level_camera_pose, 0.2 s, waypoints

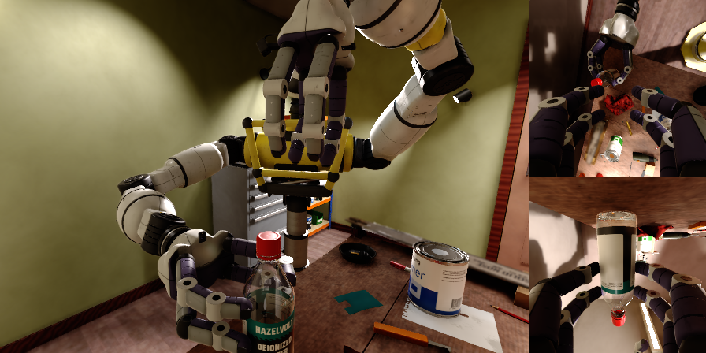R -2 266 344, 71 4 -71, 71 0 71, 66, tips 29 -46 234, 29 46 234, -29 47 234, -29 -47 234. L 66 37 432, -13 97 -21, 42 24 87, 56, tips 29 41 235, 29 -41 234, -29 -41 234, -29 41 235. Camera 396, 0 19 98, 100 0 0
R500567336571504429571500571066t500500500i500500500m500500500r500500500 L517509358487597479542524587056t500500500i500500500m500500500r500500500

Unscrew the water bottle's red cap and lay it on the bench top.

R499564336571503429571501571050t500519495i500473493m500472493r500527493 L516510358487597479542524587055i500500501m500500501
